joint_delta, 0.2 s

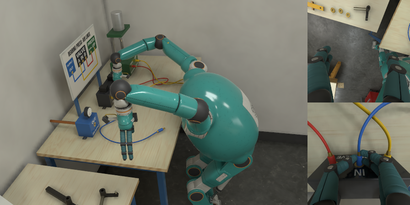R joints -45 136 74 85 108 -78 -49, 553 -343 884, 7 -2 -100, 18 98 0, 7, tips 0 -12 144, 12 11 146, -12 13 146. L joints 47 142 -8 69 -46 115 -99, 343 516 1186, 0 0 -100, 0 -100 0, 126, tips 0 75 145, 12 -74 147, -12 -74 147. Torso joints 349. Base. Camera 128 1432 1989, 10 -82 -56, -99 -5 -10

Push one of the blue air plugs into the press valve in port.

R500500499501495508503493t500524487i500481491m500480491 L494500503497501499499500 B500500500
